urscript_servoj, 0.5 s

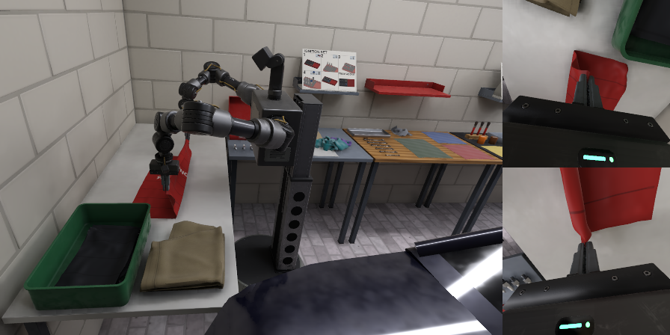R joints 113 44 -123 113 -69 9 -112, 482 -332 933, 0 0 -100, 100 -5 0, 2. L joints 114 32 -122 104 -67 15 67, 527 263 952, 0 0 -100, 100 -5 0, 2. Torso joints 709. Base. Camera 342 1350 1626, -14 -88 -46, -99 12 7
servoj([1.9791, 0.7763, -2.1402, 1.9703, -1.2082, 0.1640, -1.9553]) # right
rq_move(250) # right
servoj([1.9895, 0.5512, -2.1371, 1.8166, -1.1631, 0.2602, 1.1692]) # left
rq_move(251) # left
set_torso([0.709])
set_base([0.000, 0.000, 0.0000])

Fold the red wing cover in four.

servoj([1.9181, 0.7041, -2.1491, 1.7574, -1.1811, 0.1952, -2.0705]) # right
rq_move(255) # right
servoj([1.9268, 0.4371, -2.1913, 1.5191, -1.1260, 0.3433, 0.9965]) # left
rq_move(255) # left
